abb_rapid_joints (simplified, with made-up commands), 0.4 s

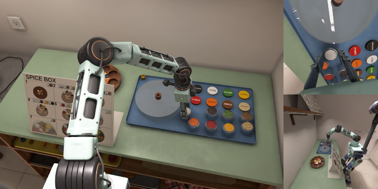R joints -11 63 -54 94 54 49 33, 517 -261 57, -1 -15 -99, 100 -5 0, 49. Torso joints 394. Base. Camera -165 -257 1043, 59 18 -79, 22 -97 -6
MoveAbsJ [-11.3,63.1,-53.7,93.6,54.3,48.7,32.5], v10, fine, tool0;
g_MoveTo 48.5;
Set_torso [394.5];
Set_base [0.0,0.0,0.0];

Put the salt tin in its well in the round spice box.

MoveAbsJ [-15.4,55.3,-59.1,94.2,47.6,55.1,30.8], v300, fine, tool0;
g_MoveTo 38.8;
Set_torso [395.8];
Set_base [0.0,0.2,0.0];
